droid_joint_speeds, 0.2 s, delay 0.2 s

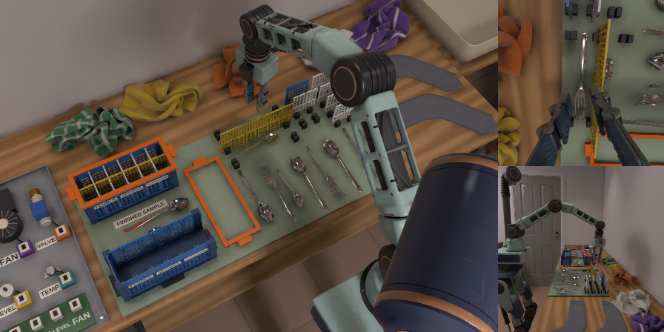R joints 10 53 16 66 -14 64 -101, 654 -17 988, -2 0 -100, -95 -30 2, 28. Torso joints 431. Base. Camera -107 456 2134, 44 -27 -86, -49 -87 2

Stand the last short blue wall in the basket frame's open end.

[0.25, 0.23, -0.11, -0.48, 0.07, 0.21, 0.02, 0.80, 0.000, 0.000, 0.000, 0.00]
